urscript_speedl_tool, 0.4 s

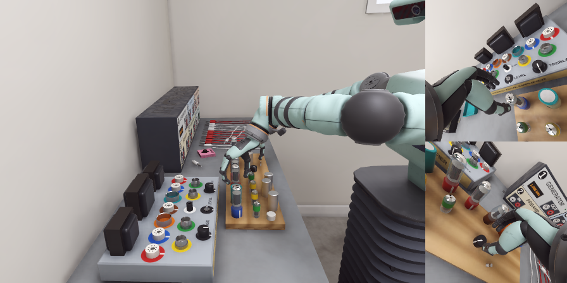R 142 415 940, 0 100 0, -99 0 16, 40, tips 13 13 105, 18 65 106, 4 66 106. L 54 348 657, 0 100 -1, 90 1 43, 46, tips 12 -10 104, 18 -69 106, 4 -69 105. Base. Camera 494, -1 35 94, 100 3 0

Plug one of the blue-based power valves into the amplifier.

speedl(in_tool([0.000, 0.000, 0.000, 0.00, 0.00, 0.00]), a=5) # right
rq_move(127) # right
set_thumb([0.000, 0.000, 0.000]) # right
set_index([0.000, 0.000, 0.000]) # right
set_middle([0.000, 0.000, 0.000]) # right
speedl(in_tool([0.001, 0.000, 0.001, 0.00, -0.01, 0.70]), a=5) # left
rq_move(109) # left
set_thumb([0.000, 0.000, 0.000]) # left
set_index([0.000, 0.000, 0.000]) # left
set_middle([0.000, 0.000, 0.000]) # left
set_base([0.000, 0.000, 0.000])
